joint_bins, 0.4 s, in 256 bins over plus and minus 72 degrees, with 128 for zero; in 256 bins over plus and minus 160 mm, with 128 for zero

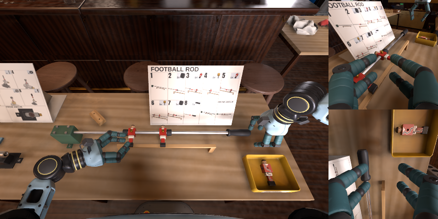R joints 65 86 -83 122 79 -76 -143, 371 -354 177, 2 0 -100, -100 1 -2, 50, tips 19 -33 131, 19 33 131, -19 33 131, -19 -33 131. L joints -38 17 11 125 94 -59 7, 345 145 174, 49 -83 -27, -86 -51 0, 22, tips 19 19 131, 19 -19 131, -19 -19 131, -19 19 131. Torso joints 821. Base. Head 0 54. Camera 124 -1 691, 58 0 -81, 0 -100 0

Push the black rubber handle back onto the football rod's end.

129 138 131 137 132 126 127 114 128 128 128 128 128 128 128 128 128 128 128 128 128 128 128 128 128 128 128 51 128 128 128 128 128 128 128 128 128 128 128 128 128 128 128 128 128 128
